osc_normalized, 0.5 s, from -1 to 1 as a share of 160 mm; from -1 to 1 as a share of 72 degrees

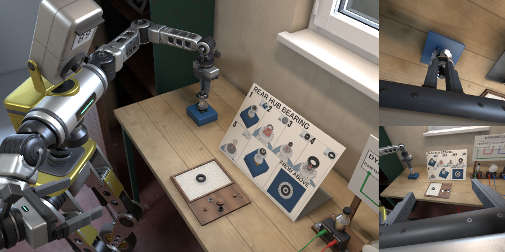R 321 -373 441, 47 84 -26, 88 -46 10, 110. L 363 483 141, 0 0 -100, 82 -57 0, 15. Base. Camera 664 -742 1019, -22 73 -65, 96 29 0

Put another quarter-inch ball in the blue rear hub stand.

[0.000, 0.000, 0.000, 0.000, 0.000, 0.000, -1.00, 0.023, -0.044, 0.191, 0.006, -0.020, -0.035, 0.73, 0.000, 0.000, 0.000]
